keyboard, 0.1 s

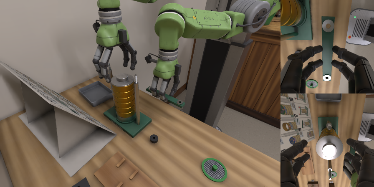R -83 237 443, -1 100 0, 68 0 73, 87, tips 18 -52 147, 18 51 147, -18 51 147, -18 -51 147. L 82 349 451, 0 100 0, 68 0 73, 19, tips 19 18 146, 18 -18 146, -18 -17 146, -18 18 146. Camera 464, -2 60 80, 100 3 0

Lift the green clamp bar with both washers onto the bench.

R> d3 s1 L> d3 f8 s1 x15
